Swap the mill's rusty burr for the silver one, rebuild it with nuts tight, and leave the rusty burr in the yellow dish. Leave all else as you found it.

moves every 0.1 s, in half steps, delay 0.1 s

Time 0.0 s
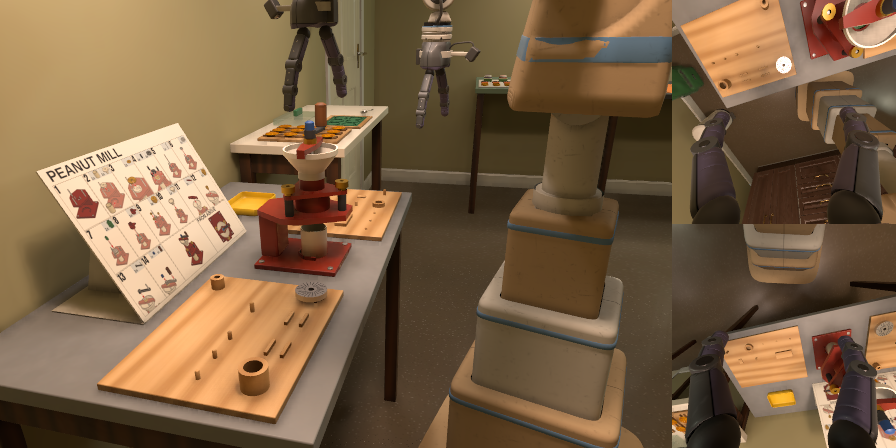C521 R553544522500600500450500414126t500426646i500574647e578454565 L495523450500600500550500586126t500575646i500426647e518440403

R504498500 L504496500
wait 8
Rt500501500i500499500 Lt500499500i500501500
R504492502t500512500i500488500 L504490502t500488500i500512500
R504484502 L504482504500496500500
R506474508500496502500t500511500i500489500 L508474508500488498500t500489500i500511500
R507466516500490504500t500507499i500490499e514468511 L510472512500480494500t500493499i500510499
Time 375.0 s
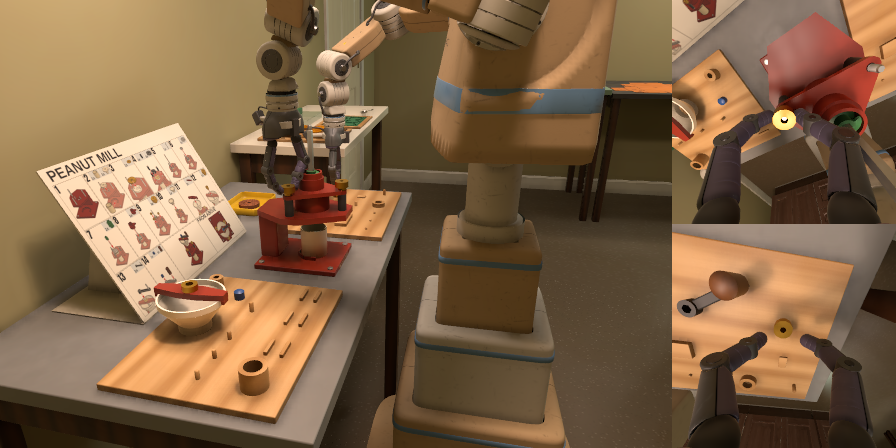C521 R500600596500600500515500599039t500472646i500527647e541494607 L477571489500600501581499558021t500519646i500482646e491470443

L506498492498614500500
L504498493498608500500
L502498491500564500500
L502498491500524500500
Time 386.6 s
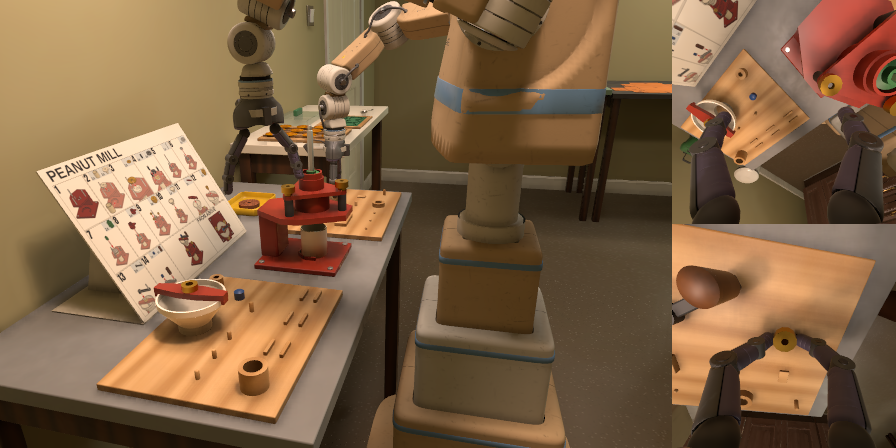C521 R500609596500600500515500599021t500482646i500519646e539500605 L466565471502600498579499562126t500572646i500428647e488466429

R501488498t500514495i500479492 L471518448498476499500e485526473
R501480498 L469518450498476499500e485530473
R503468497i500480493 L471518449498476499500e485534473
R501462498 L471516449498478499500e488532476
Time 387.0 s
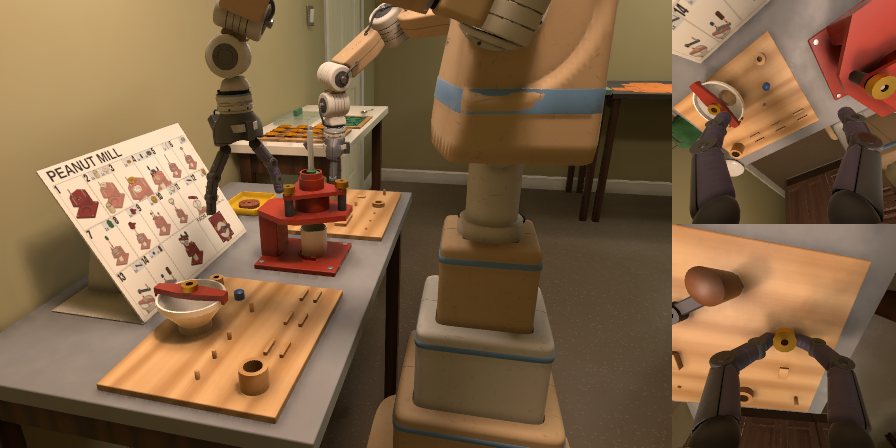C521 R500605596500600500515500599021t500482646i500519646e540498606 L460569461504600498568499574126t500572646i500428647e485472422

R501464498 L471518448498478499500e492526483
R501472498 L471518449498476499500e493524481
R502482500 L471516449498476500500e492532483
L471518448498476499500
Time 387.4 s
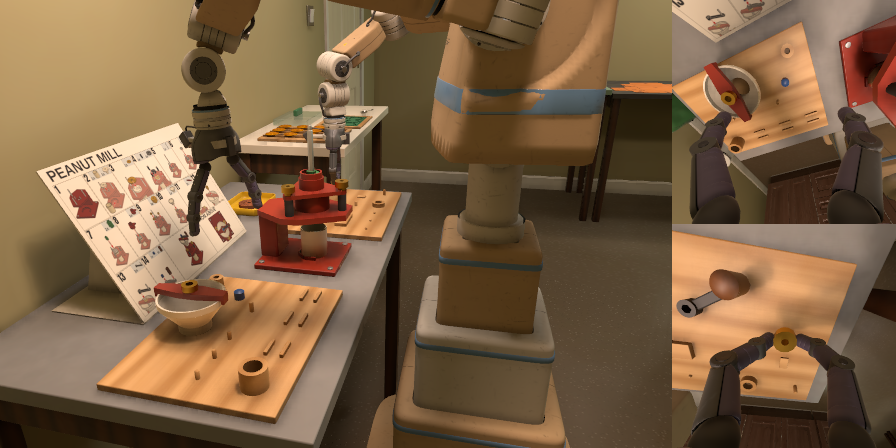C521 R500600596500600500515500599021t500482646i500519647e541494607 L454573451506600497554499584126t500572646i500428647e483477417

L471518449500476498500
L471518448500476498500
R503496497 L471518448498476499500
L471518449498478499500
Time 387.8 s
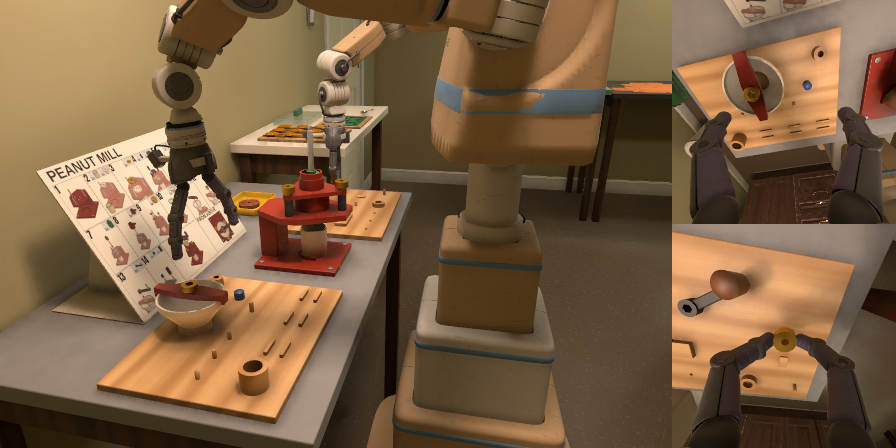C521 R500600596500600500515500599021t500482646i500519647e541494607 L447578440509600497538499593126t500572646i500428647e482482414

L475524457498480499500e494544510
L478532462498482500500e499550513
L489534474500488500500
L496530484500494500500
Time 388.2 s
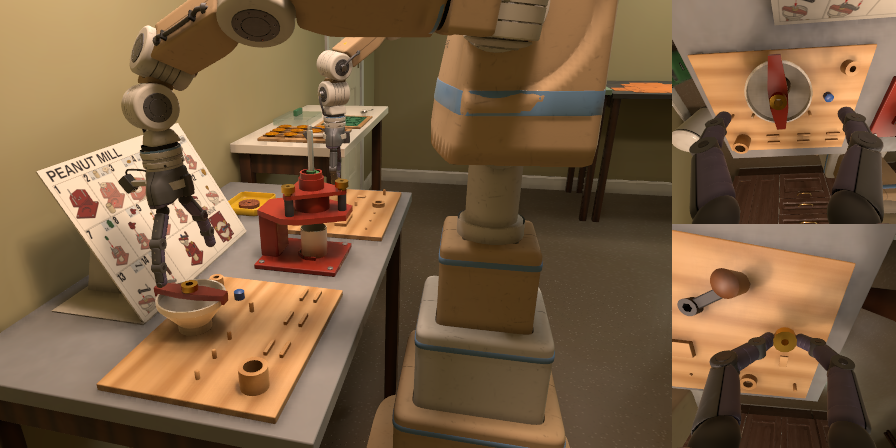C521 R500600596500600500515500599021t500482646i500519647e541494607 L442584432510599498525500597126t500572646i500428647e482490415

L501526494
L502514500
hold
hold
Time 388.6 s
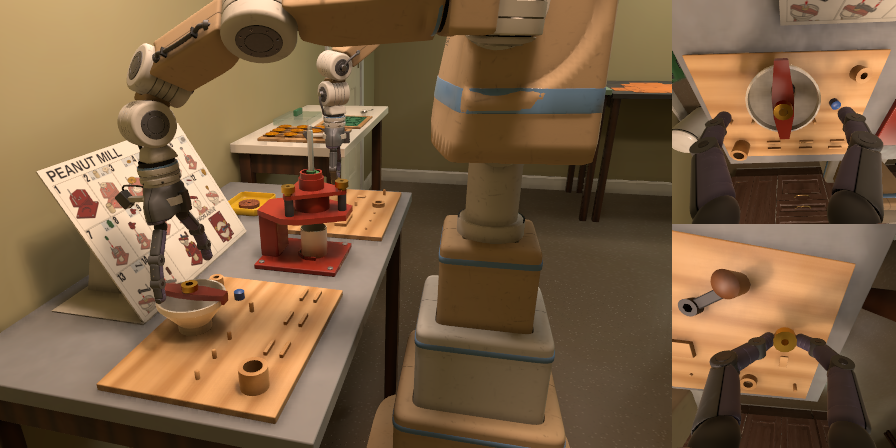C521 R500600596500600500515500599021t500482646i500519647e541494607 L441588432511599497525500597126t500572646i500428647e482494416

L503498497
hold
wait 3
L506496499
L508496500
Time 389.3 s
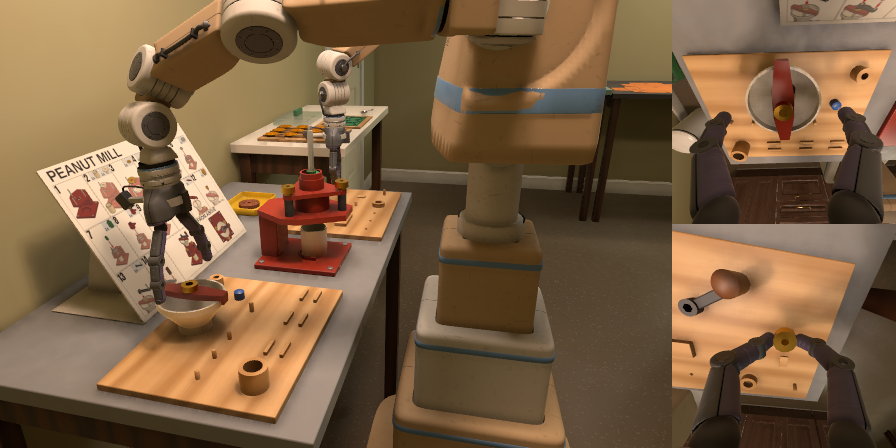C521 R500600596500600500515500599021t500482646i500519647e541494607 L441588432510599497525500597126t500572646i500428647e482494416

hold
hold
hold
R501484496
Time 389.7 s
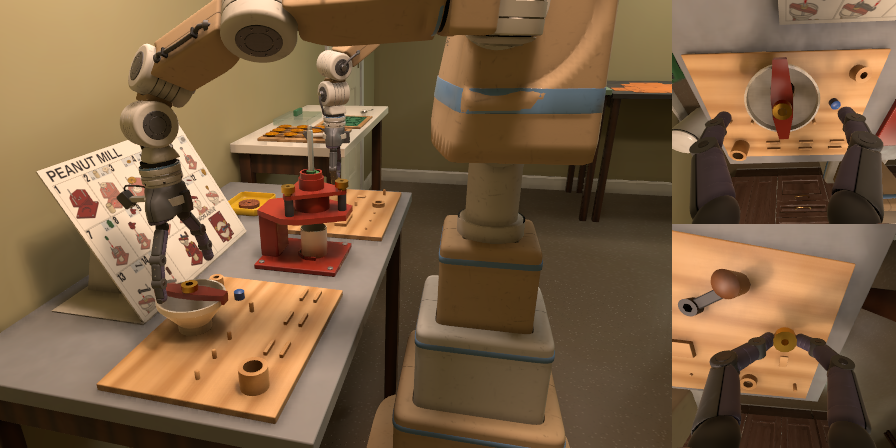C521 R500600596500600500515500599021t500482646i500519647e541494607 L441588432510599497525500597126t500572646i500428647e482493416

R500470490500496500500
R496458468500486500500
R493450446500474500500
R489450429500466500500
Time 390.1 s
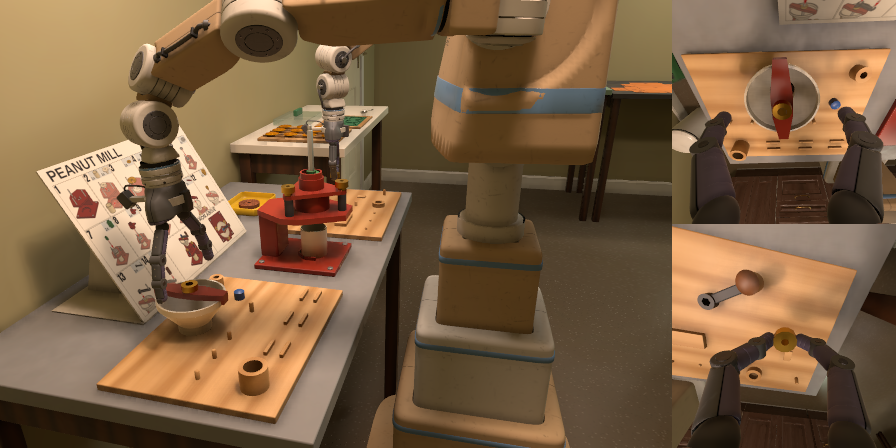C521 R499592590500600500504500600021t500482646i500519647e540489606 L442588432510599497525500597126t500572646i500428647e482494416

R487456421500464500500
R486458417500464500500
R486456417500462500500
R486456419500462500500
